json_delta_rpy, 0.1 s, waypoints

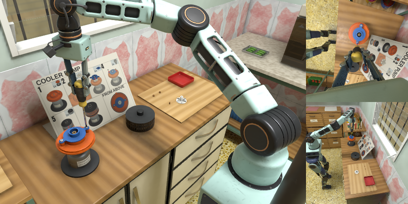R 573 214 1182, 1 -2 -100, 89 46 0, 31. Base. Camera -81 547 1637, 56 -59 -59, -71 -70 3

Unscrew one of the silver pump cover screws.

{"arm": {"position": {"x": 0.0, "y": 1.0, "z": -4.2}, "rotation": {"roll": 0.3, "pitch": 0.4, "yaw": 15.6}, "grip": 0.16}, "base": {"forward": 0.0, "left": -0.6, "turn_left": 0.0}}
